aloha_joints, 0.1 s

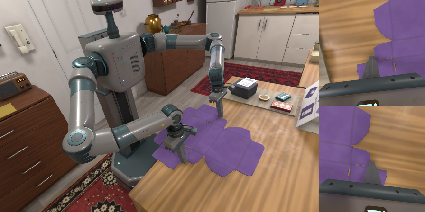R joints 70 41 -81 108 67 -86 67, 609 -192 814, 15 0 -99, -3 -100 0, 0. L joints 84 38 -100 105 72 -75 68, 626 196 814, 17 -1 -99, -4 -100 0, 0. Torso joints 668. Base. Camera 897 -593 1488, -56 59 -58, 78 61 -13
[1.472, 0.662, -1.738, 1.834, 1.261, -1.316, 1.189, 0.00, 1.225, 0.718, -1.408, 1.879, 1.163, -1.508, 1.177, 0.00, 0.668, 0.000, 0.000, 0.000]

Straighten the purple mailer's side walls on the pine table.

[1.478, 0.663, -1.733, 1.861, 1.289, -1.346, 1.241, 0.00, 1.235, 0.730, -1.403, 1.867, 1.195, -1.509, 1.121, 0.00, 0.668, 0.000, 0.000, 0.000]
